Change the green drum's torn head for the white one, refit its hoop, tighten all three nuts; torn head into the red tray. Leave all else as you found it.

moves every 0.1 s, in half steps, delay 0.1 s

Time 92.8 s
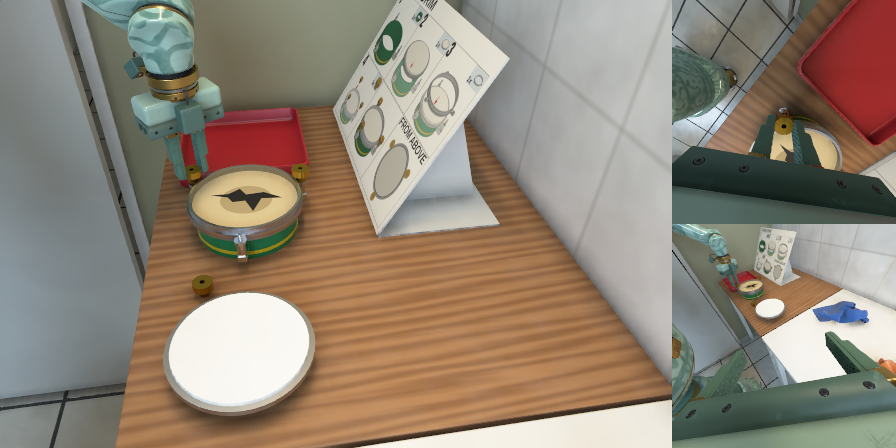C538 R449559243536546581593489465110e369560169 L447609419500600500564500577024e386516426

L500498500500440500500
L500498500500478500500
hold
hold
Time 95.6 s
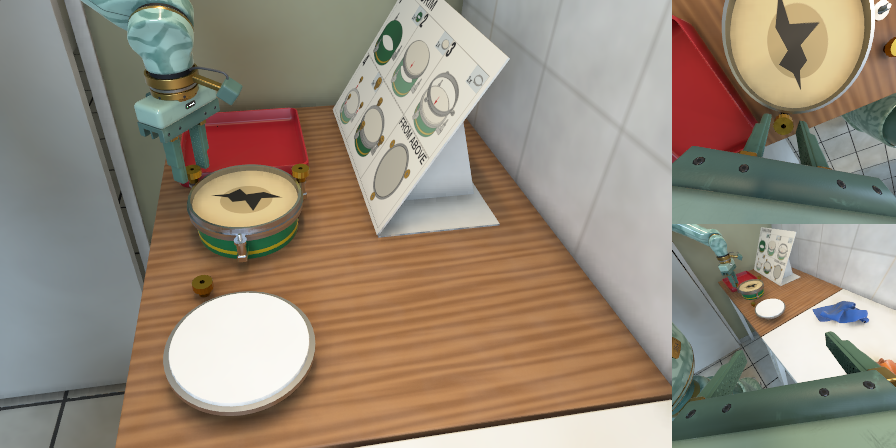C538 R449559243536546581593489465110e369560169 L447609419500600500433500426036e386516426

L499500498501606502500
L497500500500604500500
L498500501500606500500
L500500500501606502500
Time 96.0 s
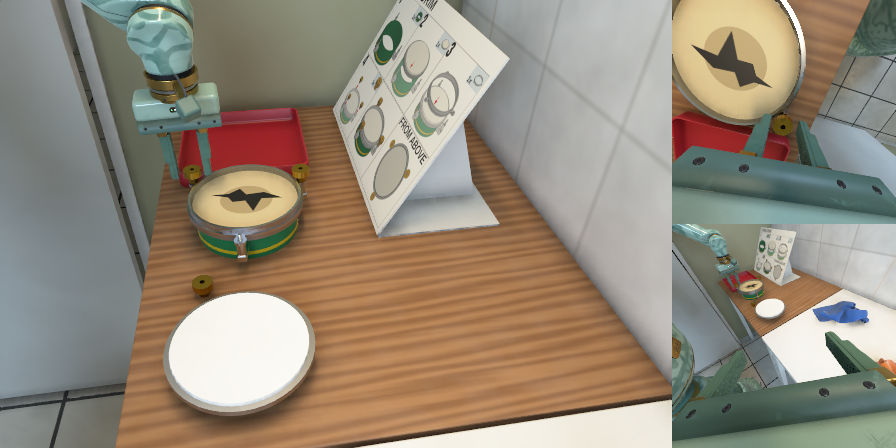C538 R449559243536546581593489465110e369560169 L447610419500600500400500498036e386516426

L500498500501604502500
L500498500501604502500
L500500500501598502500
L499500498500562500500
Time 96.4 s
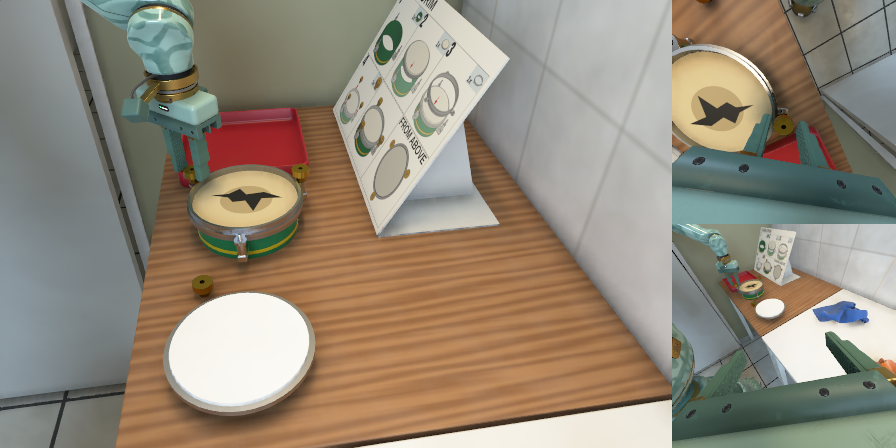C538 R449559243536546581593489465110e369560169 L447610419500600500428500569036e386516426

L499500498500520500500
hold
hold
L500498500500500500479
hold
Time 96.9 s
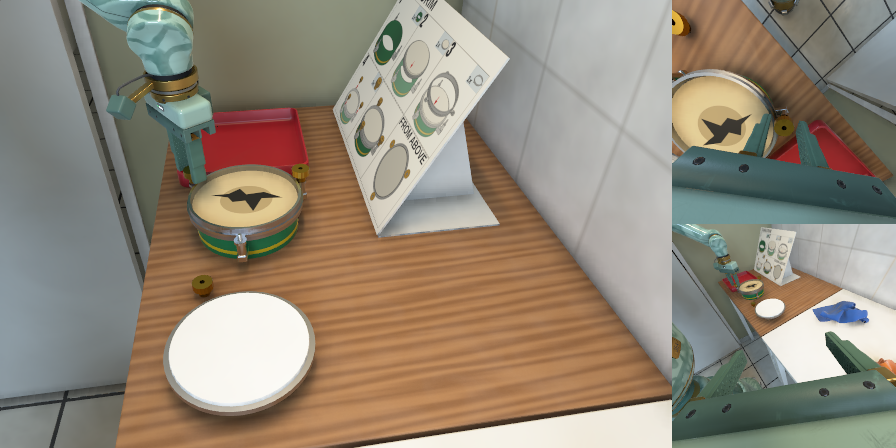C538 R449559243536546581593489465110e369560169 L447610418500600500434500575036e386516426

hold
hold
L500500500
hold
L500500500500492500500
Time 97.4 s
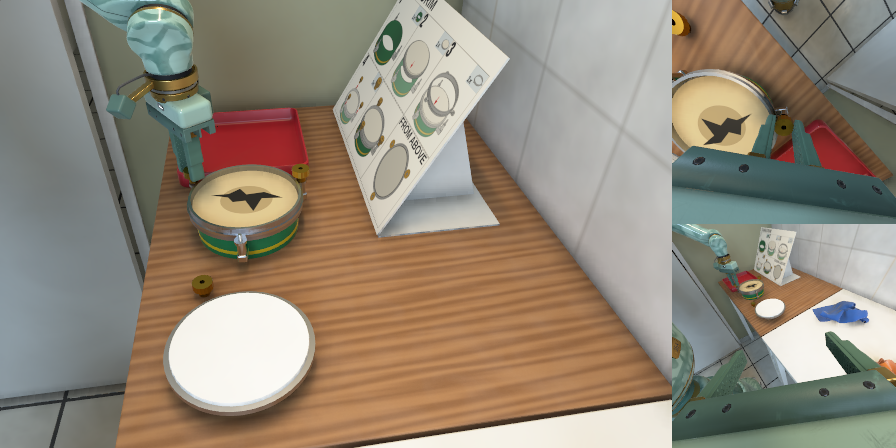C538 R449559243536546581593489465110e369560169 L447610418500600500434500575024e386516426

L500500500500454500500
L500500500499416498500
L500500500499398498500
L498500501499394498500
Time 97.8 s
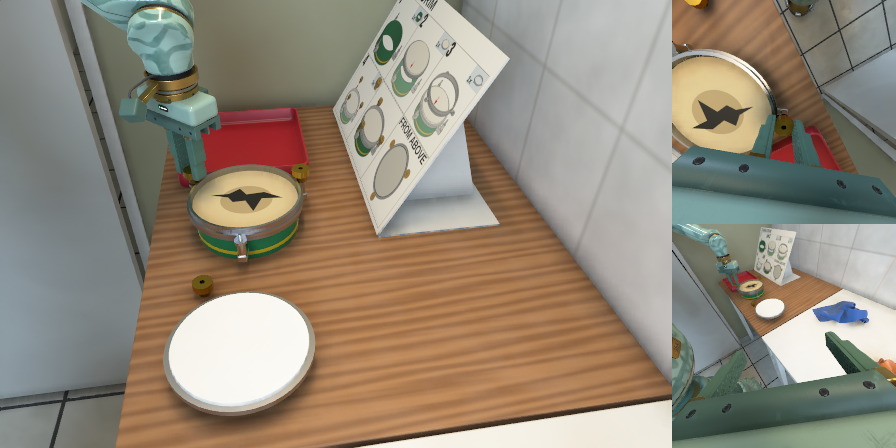C538 R449559243536546581593489465110e369560169 L447610418500600500409500541024e386516426

L498500501499396498500
L498500501499394498500
L498500501499394498500
L498500501500396497500
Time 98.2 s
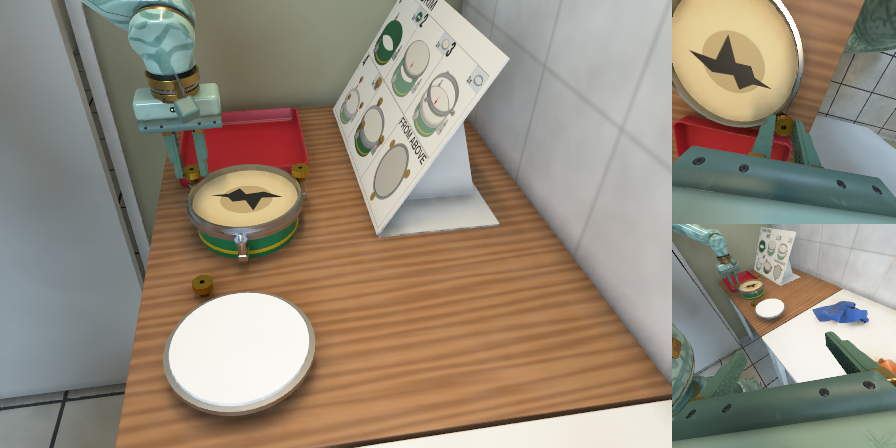C538 R449559243536546581593489465110e369560169 L447609418499600500408499462024e386516426

L498500501500396497500
L500500500500394497500
L500500500499394498500
L500500500499396498500e504494502
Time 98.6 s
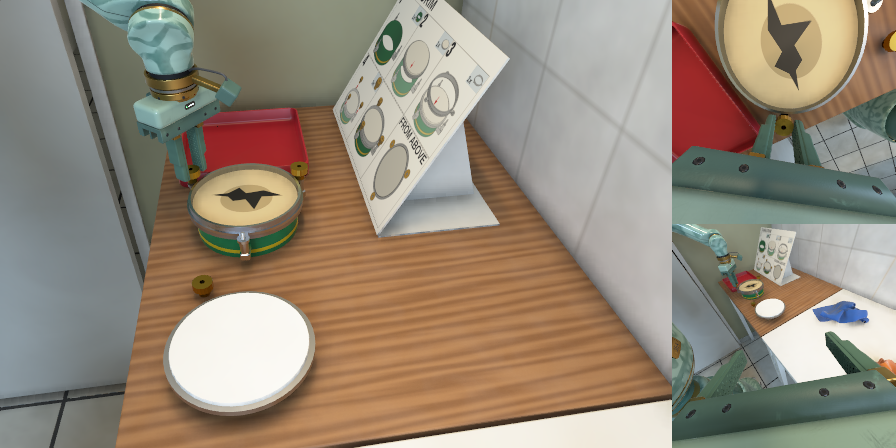C538 R449559243536546581593489465110e369560169 L447609419500600500463500407024e386516426

L499500498500394500500
L499500498500394500500
L499500498499394498500
L499500498499392498500
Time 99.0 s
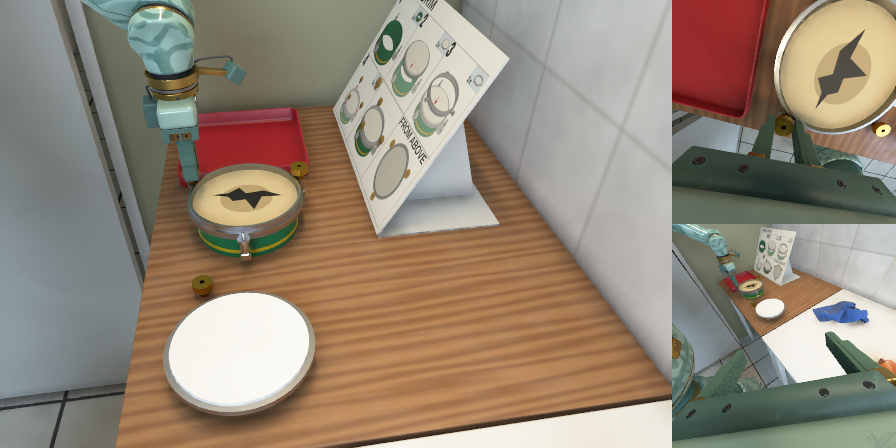C538 R449559243536546581593489465110e369560169 L447609419500600500541500409024e386516426

L499500498499394498500
L502500499499394498500
L502500499499394498500
L502500499499394498500
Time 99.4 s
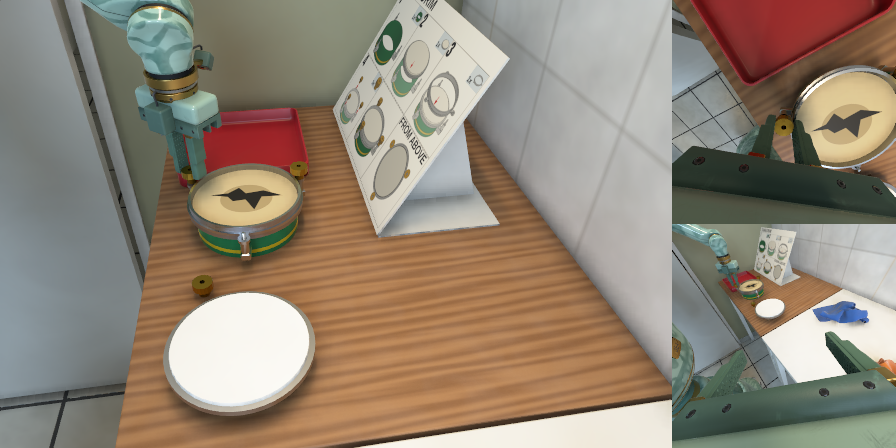C538 R449559243536546581593489465110e369560169 L447609419499600500594501467024e386516426

L502498499499396498500
L502498499500396497500
L502498499500394497500
L503498500499392496500
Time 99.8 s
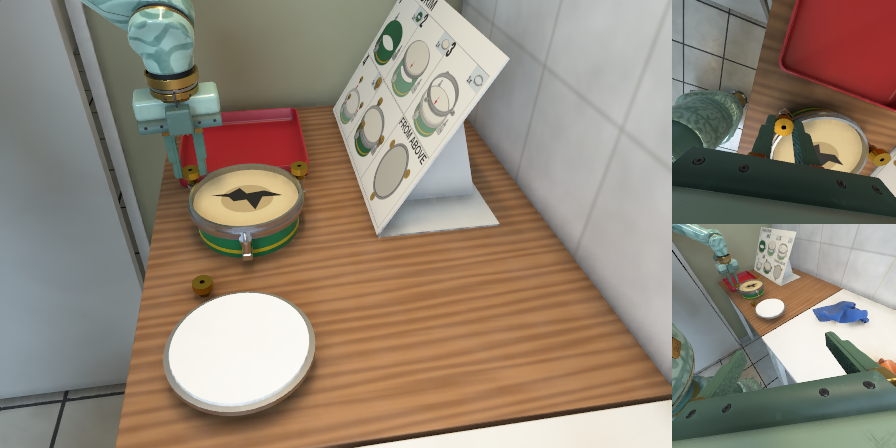C538 R449559243536546581593489465110e369560169 L447609418499600500589501545024e386516426

L500500500499394498500
L500498500499402498500
L500494500499440498500
L500488500500478500500
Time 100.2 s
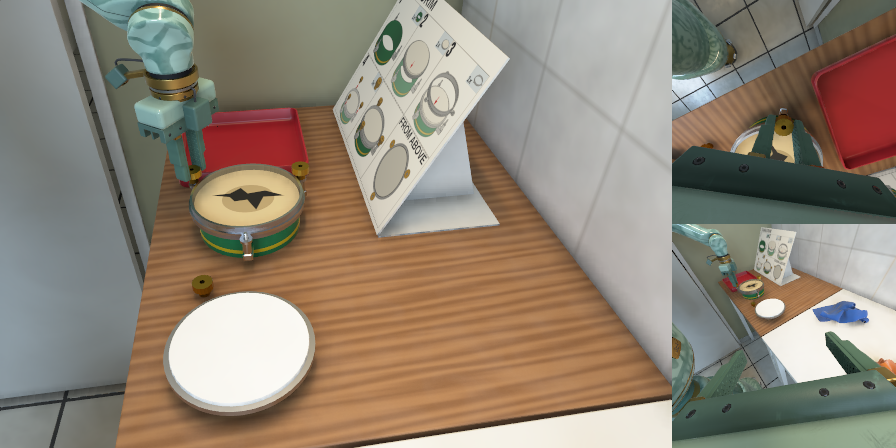C538 R449559243536546581593489465110e369560169 L447609418500600500536500593024e385516426

L500480500
L500476500
L498474501
L497476500
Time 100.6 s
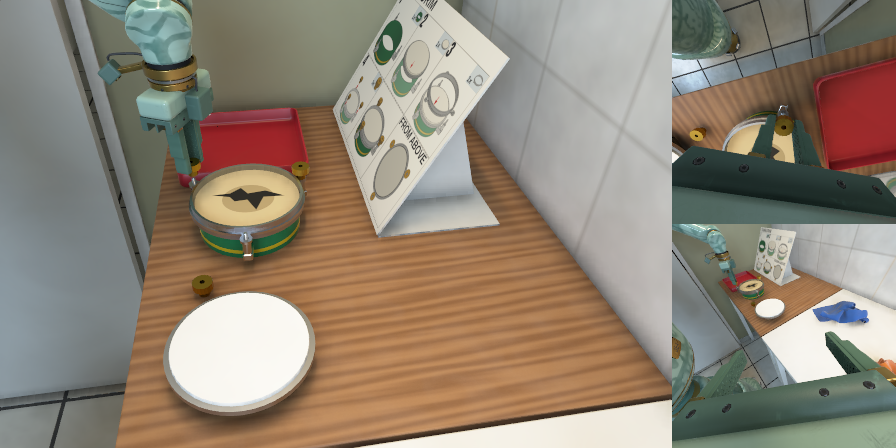C538 R449559243536546581593489465110e369560169 L447605419500600500532500595024e384514426

L499484498
hold
hold
hold
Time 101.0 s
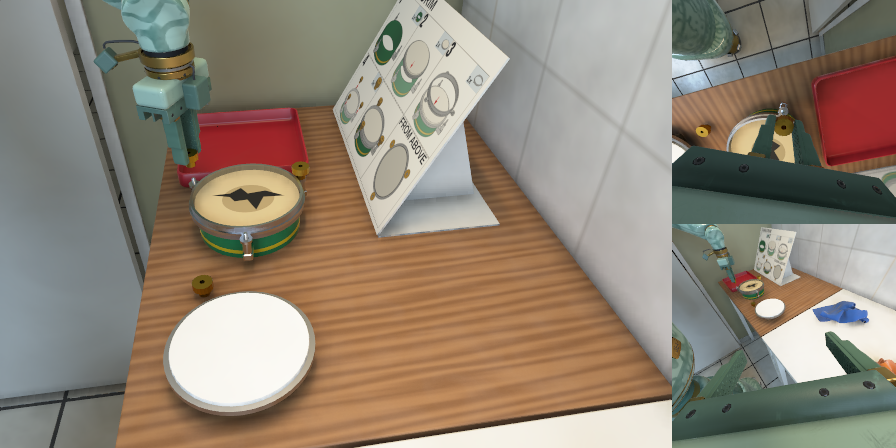C538 R449559243536546581593489465110e369560169 L447602418500600500532500595024e383514426

L516488485500526500500
L532474466500556500500
L548470451500578500500
L557474440500592500500
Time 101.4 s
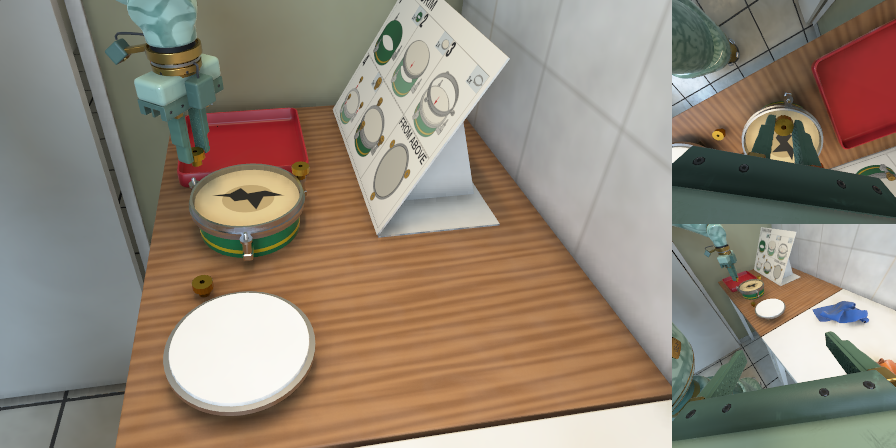C538 R449559243536546581593489465110e369560169 L453598412500600500564500577024e387516426

L562484437501596502500
L565494434501598502500
L565500434502596499500
L563500435502596499500e568514470
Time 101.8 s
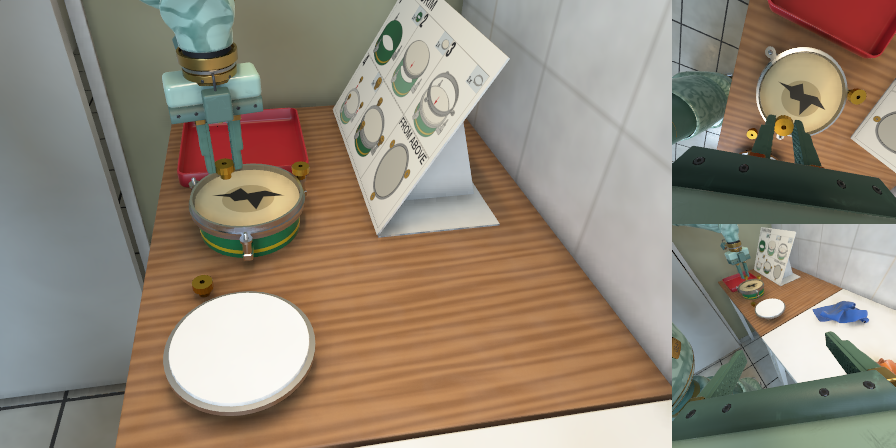C538 R449559243536546581593489465110e369560169 L467596398500600500599500514024e401521421

L563506435502598499500e572510465
L560516438500596500500
L552534444500596500500
L546552452502590499500
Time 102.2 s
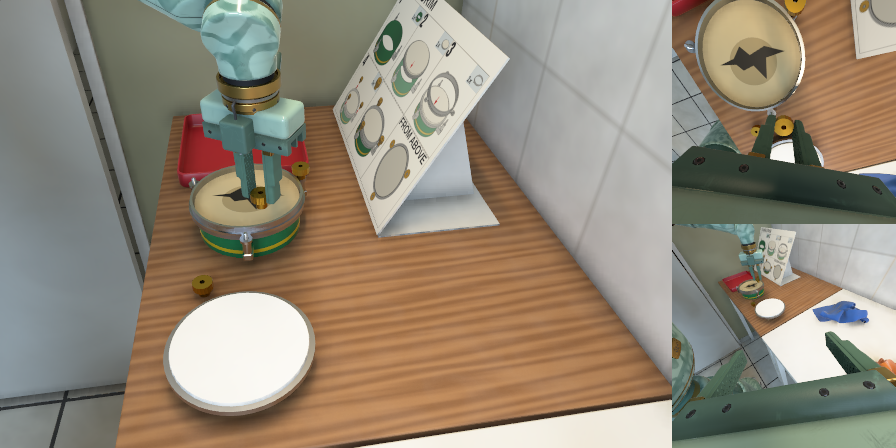C538 R449559243536546581593489465110e369560169 L480600384499600500582500443024e417525412

L530570470502554499500
L516580485
L503580495
L497570500500500497500
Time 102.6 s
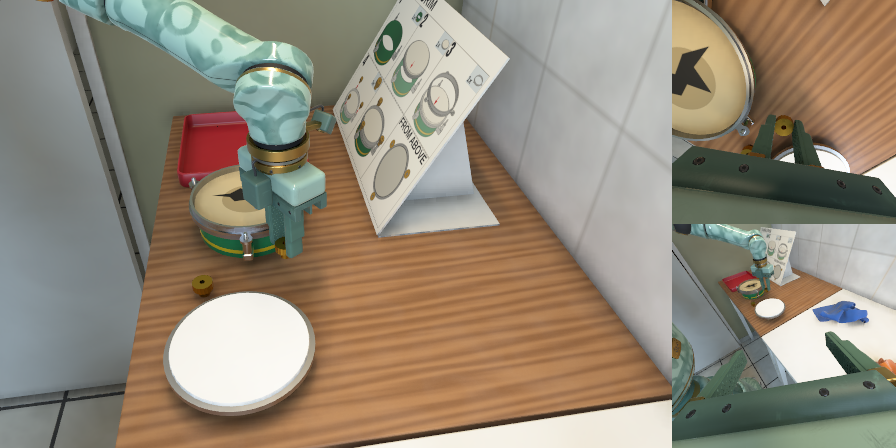C538 R449559243536546581593489465110e369560169 L485617379499600500566500425024e423533404

L497548503
L498522501
L498508501
hold
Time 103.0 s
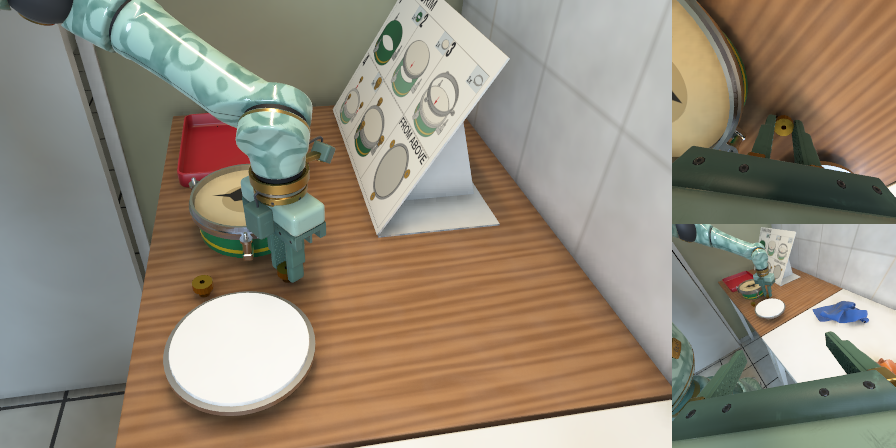C538 R449559243536546581593489465110e369560169 L485623380500600500566500425024e424536402

hold
L500500500
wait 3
L498500501500500500512
hold
hold
L500500500
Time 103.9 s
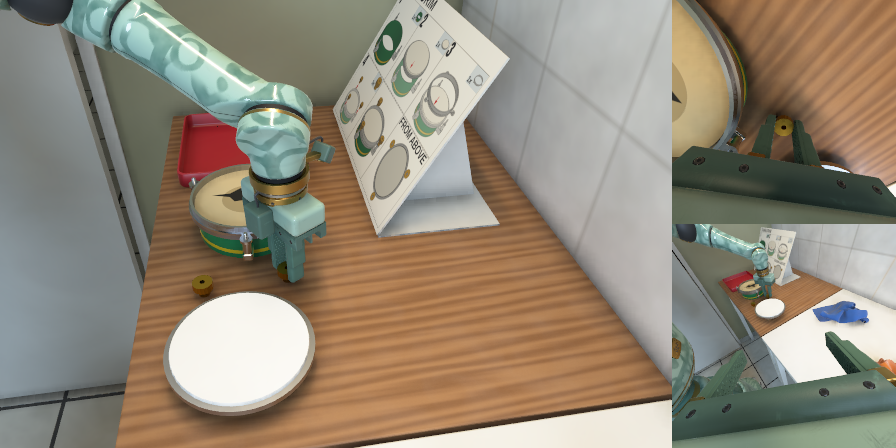C538 R449559243536546581593489465110e369560169 L485623379500600500566500425024e424536402

hold
hold
hold
L497488500
L497476500500502500500
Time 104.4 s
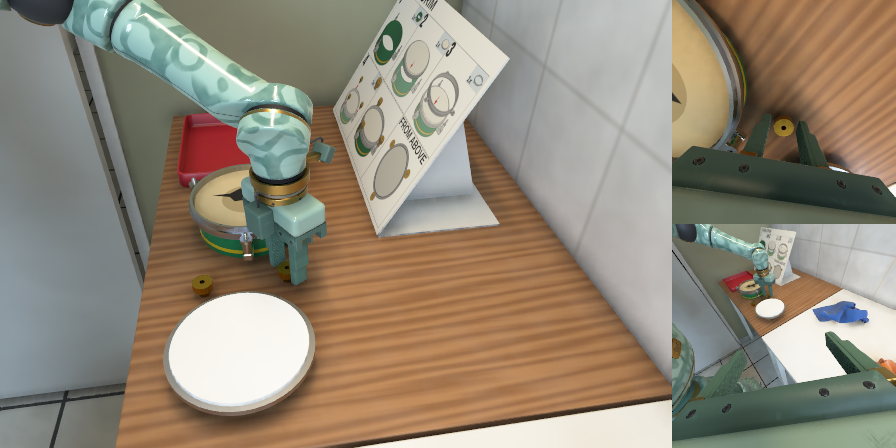C538 R449559243536546581593489465110e369560169 L485623379500600500566500425036e423536402

L498464501500528500500
L498456501501564502500
L498452501501582502500
L500448503501586502500
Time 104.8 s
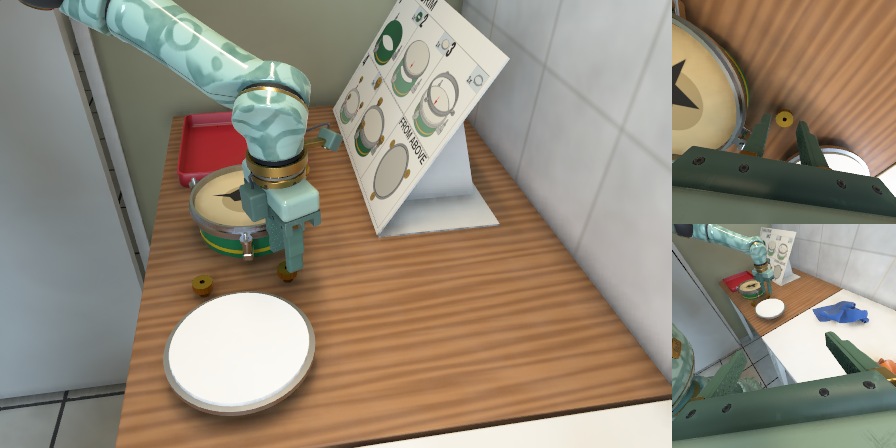C538 R449559243536546581593489465110e369560169 L484615380500600500539500408036e423530405

L502450512500588503500
L502454524500588503500
L503468539501588502500
L503482552501588502500
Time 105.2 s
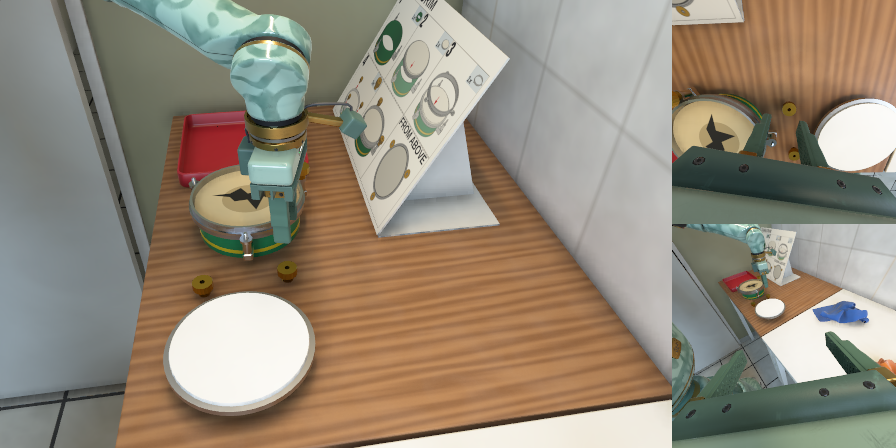C538 R449559243536546581593489465110e369560169 L485605383500600500473500404036e422523409

L504490556501588502500
L504492559501586502500
L503494557501586502500
L504494556500588500500
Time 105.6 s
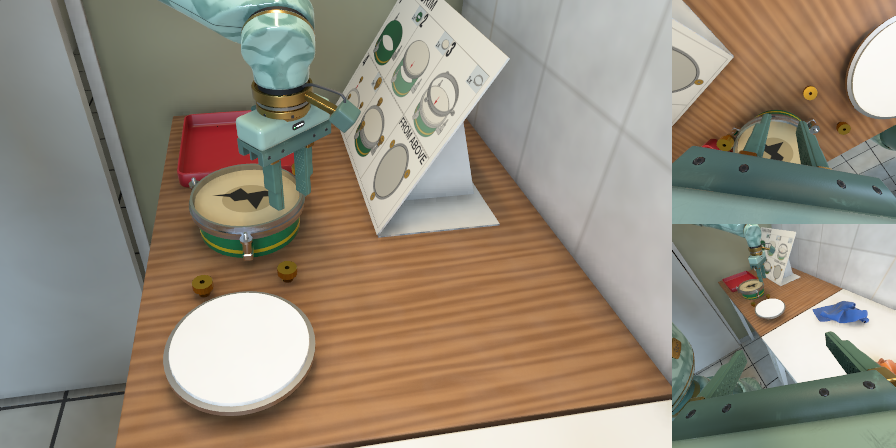C538 R449559243536546581593489465110e369560169 L486603396500600500419500441036e420521410

L506494557500588500500
L504494559501588502500
L503492557503586500500
L503492557503588500500
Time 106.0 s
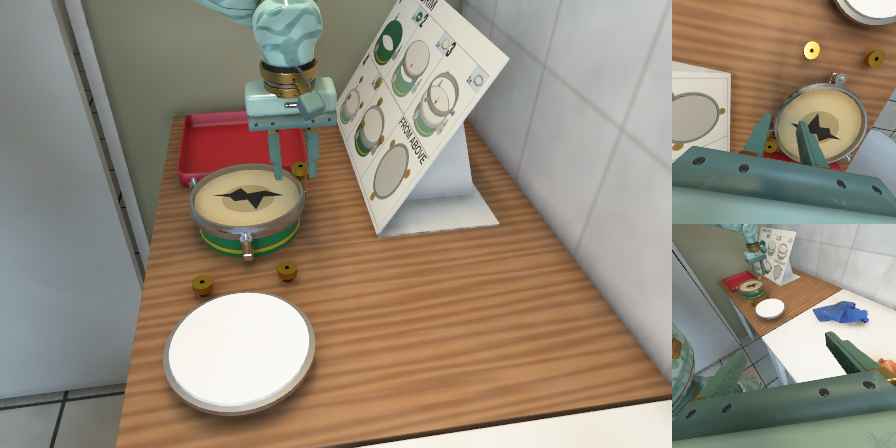C538 R449559243536546581593489465110e369560169 L487602408500600500400500503036e420520411

L504494549501576502500
L504496536501556502500
L502498522501534502500
hold
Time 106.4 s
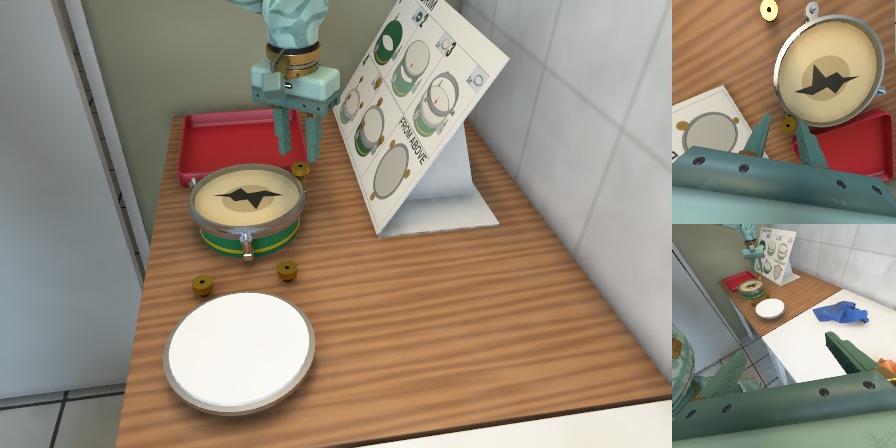C538 R449559243536546581593489465110e369560169 L488601418500600500414500551036e421520410

hold
hold
hold
L499506506
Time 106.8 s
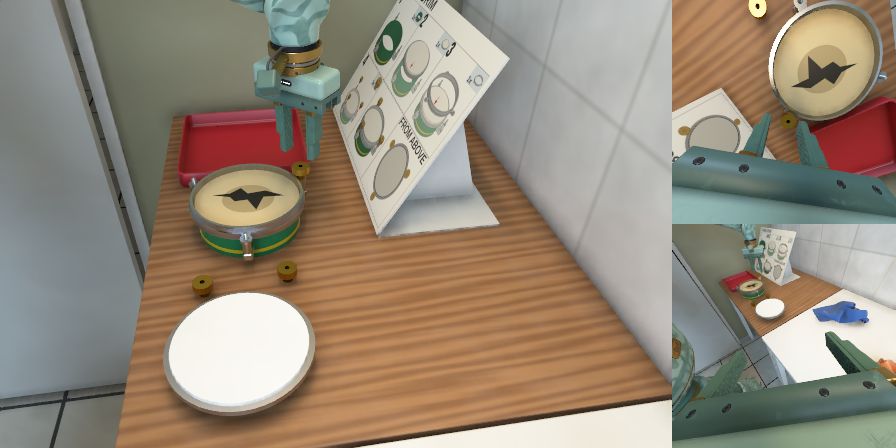C538 R449559243536546581593489465110e369560169 L488601418500600500415500553036e421520410

L499516511
L497524515
L498526517
L497528513
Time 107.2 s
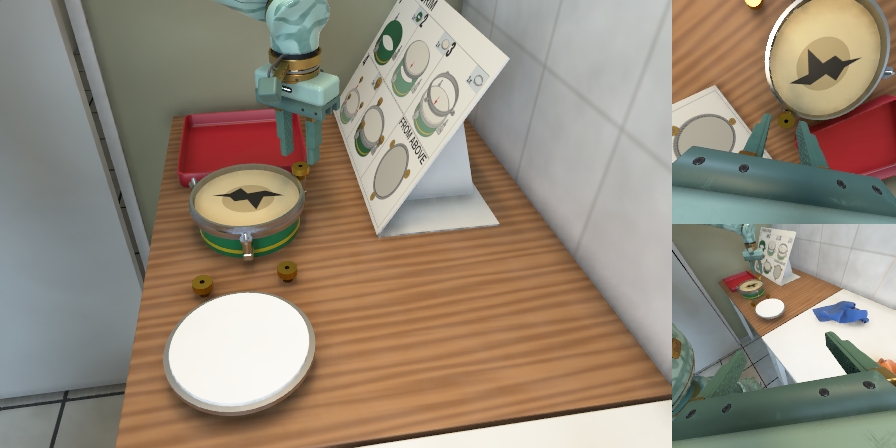C538 R449559243536546581593489465110e369560169 L488606421500600500415500553036e422523408

L498526507
L499522506502502499500
L501516502
L500508500
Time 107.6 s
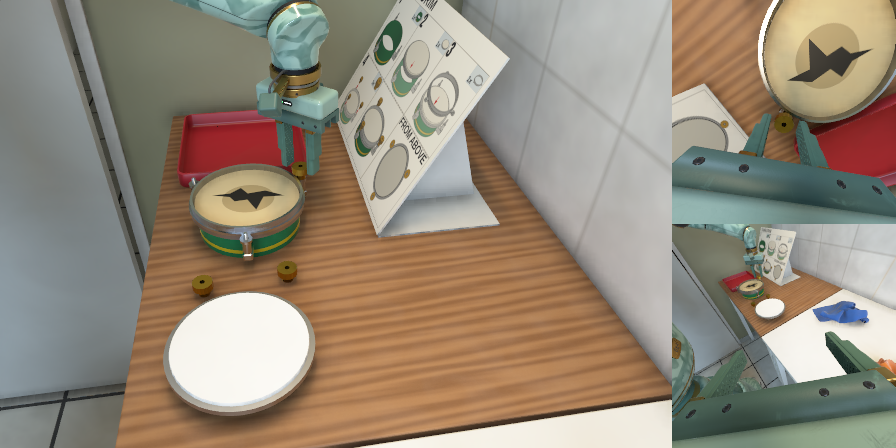C538 R449559243536546581593489465110e369560169 L488611422500600500416500554036e424526406

hold
hold
L498498501500500500479
hold
hold
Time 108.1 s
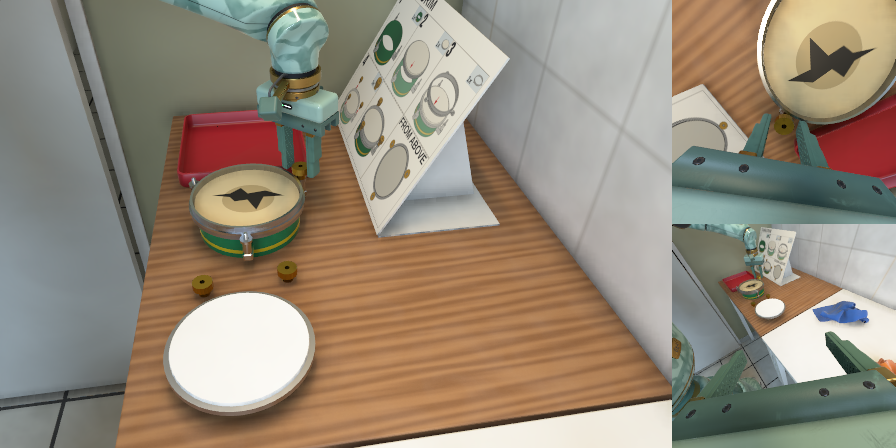C538 R449559243536546581593489465110e369560169 L488611422500600500416500554025e424526406

hold
L500498500500492500500
L500498500499454498500
L500498500499416498500
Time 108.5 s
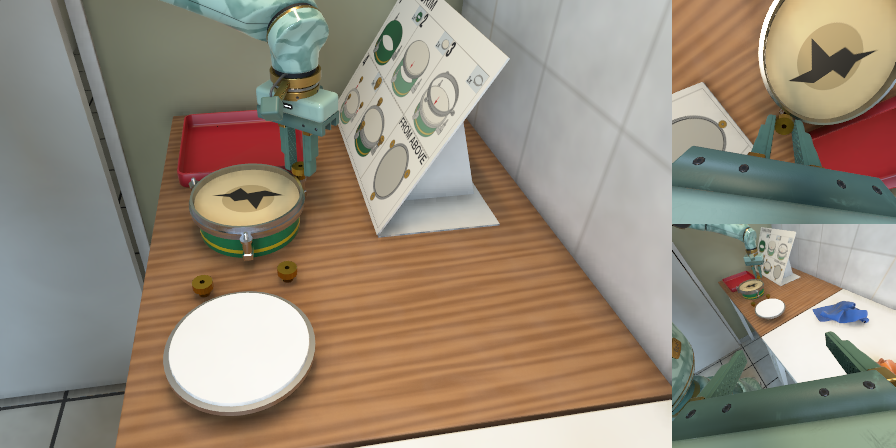C538 R449559243536546581593489465110e369560169 L488611422500600500409500541025e424526406

L499498498499396498500
L499498498500394497500
L500500500500394497500
L500500500499394496500
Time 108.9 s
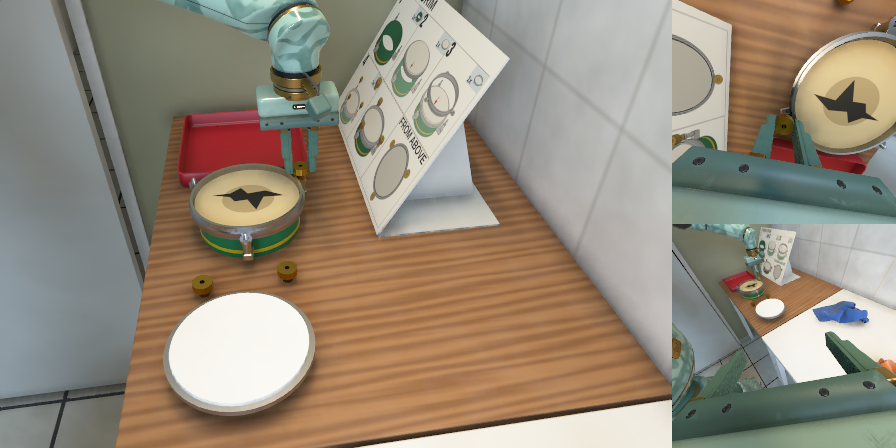C538 R449559243536546581593489465110e369560169 L488611422499600500407499463025e424527406

L500498500499396496500
L500498500500394497500
L500498500500394497500
L500498500500394497500
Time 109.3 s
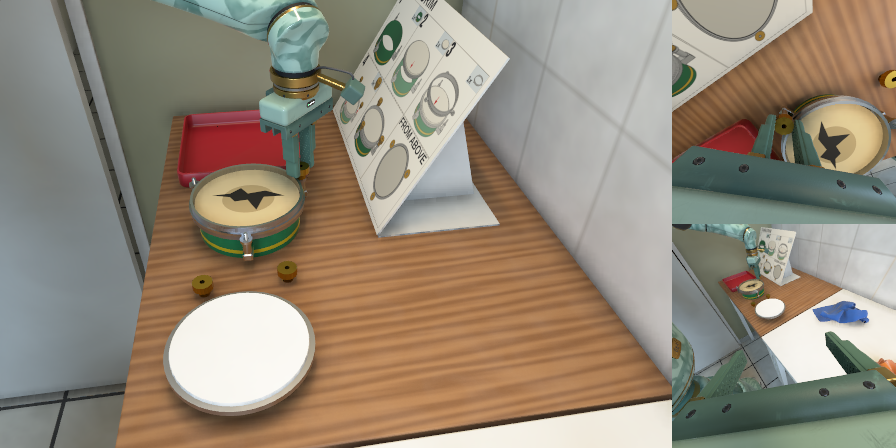C538 R449559243536546581593489465110e369560169 L488611422500600500462500407025e423527406

L500498500500396497500
L500498500500394497500
L500498500499394498500
L500498500499394498500
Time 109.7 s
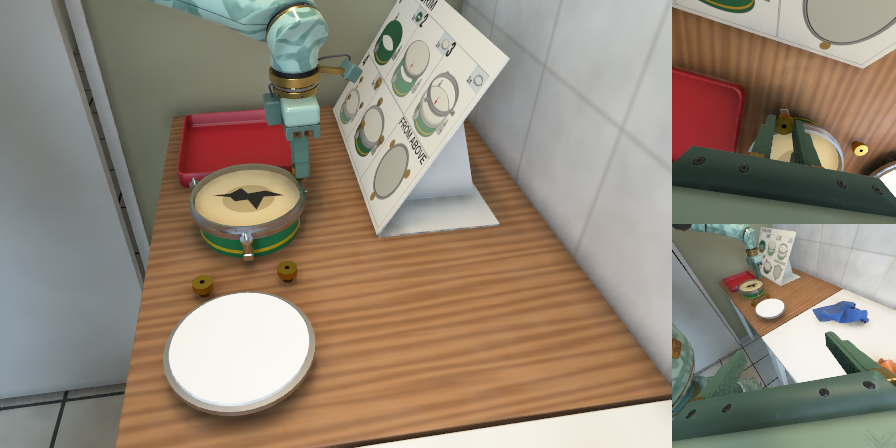C538 R449559243536546581593489465110e369560169 L488611422500600500539500408025e423528406

L500498500499392498500
L500498500499392498500
L500498500499396498500
L499498498500394497500e500496503
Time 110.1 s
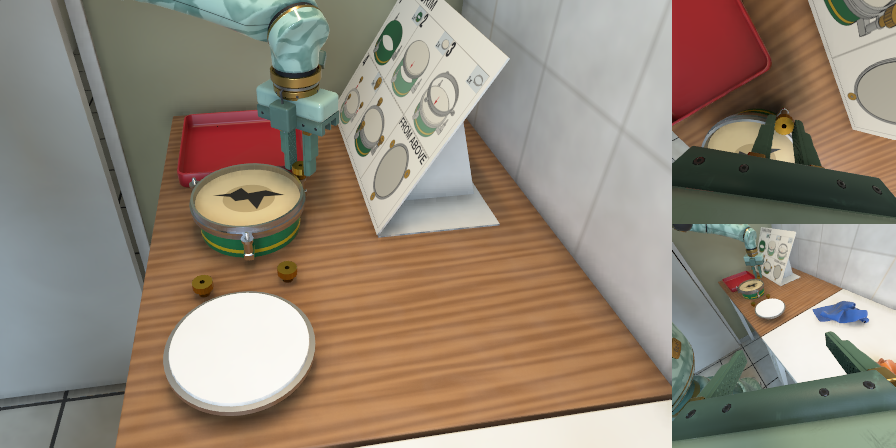C538 R449559243536546581593489465110e369560169 L488611422500600500594500465025e423529406

L499498498500394497500
L500498500497394497500
L500500500497392497500
L500500500500394497500
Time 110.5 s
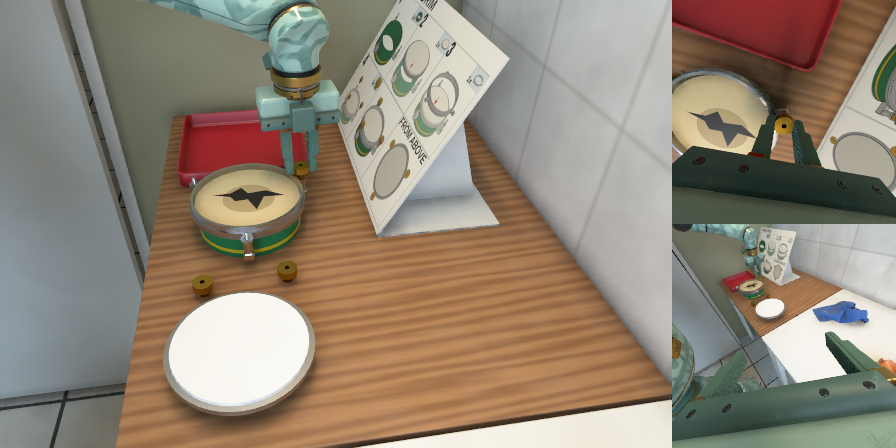C538 R449559243536546581593489465110e369560169 L488611422500600500590500544025e423529406

L497498500500396497500
L497498500500394497500
L500500500499394498500
L502500499499402498500
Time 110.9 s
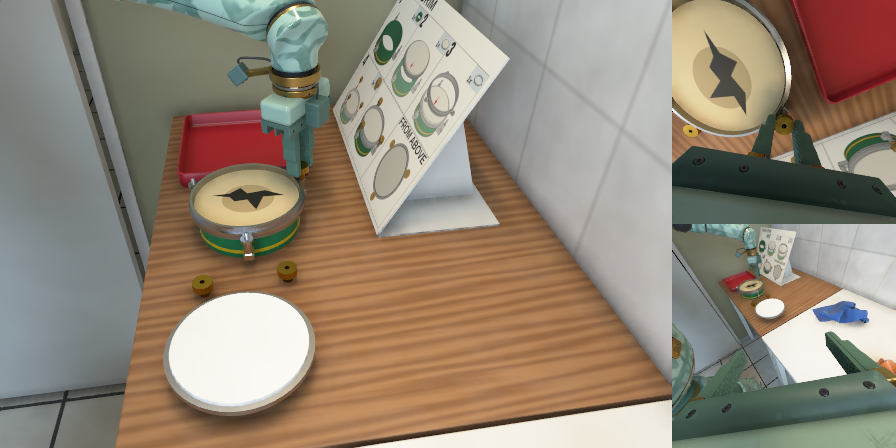C538 R449559243536546581593489465110e369560169 L488611423500600500531500595025e422529406

L499498498499440498500
L499500498500480500500
L499500498500496500500
hold
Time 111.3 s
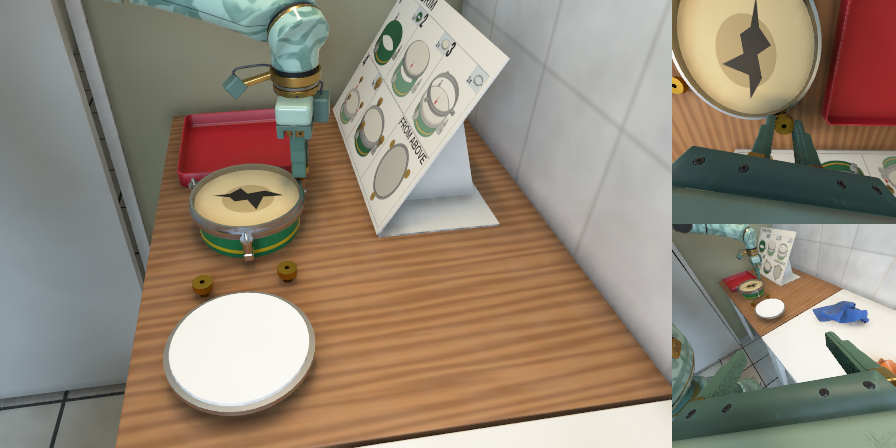C538 R449559243536546581593489465110e369560169 L488611422500600500504500600025e422530406

hold
L500500500500500500512
hold
hold
L498498501
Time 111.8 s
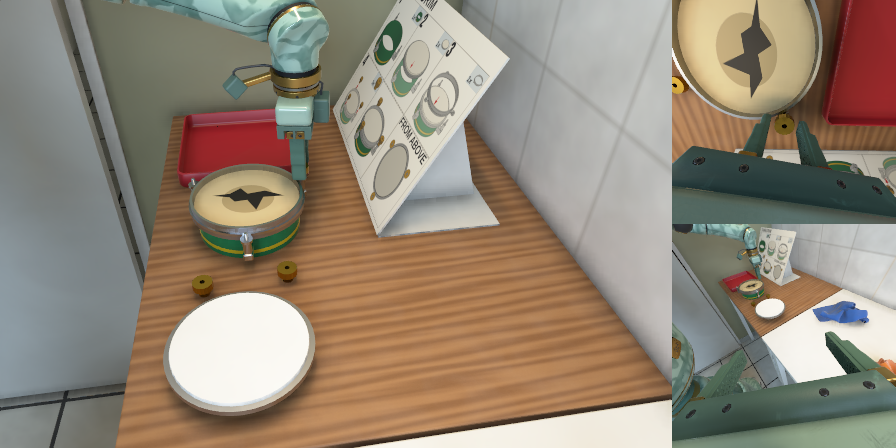C538 R449559243536546581593489465110e369560169 L488611422500600500504500600037e422530406

L498498501500508500500
L498498501500544500500
L500498500501584502500
L500498500501602502500
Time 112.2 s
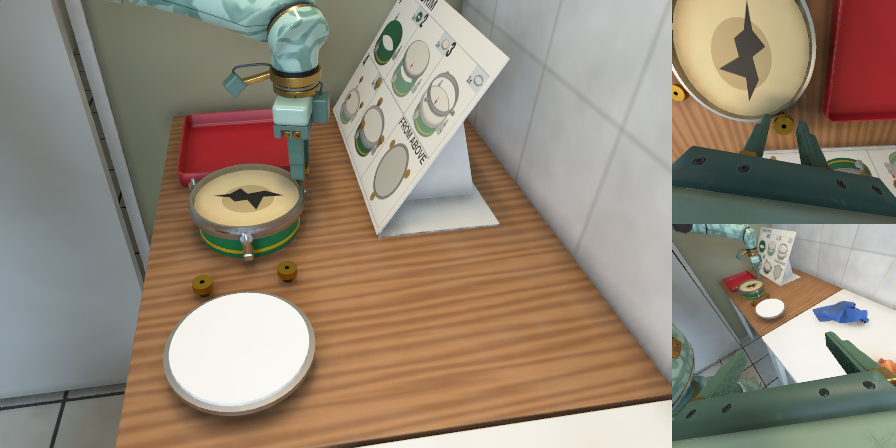C538 R449559243536546581593489465110e369560169 L488611422500600500527500596037e422529406

L499500498501606502500
L500500500501606502500
L500498500501606502500
L500498500501606502500
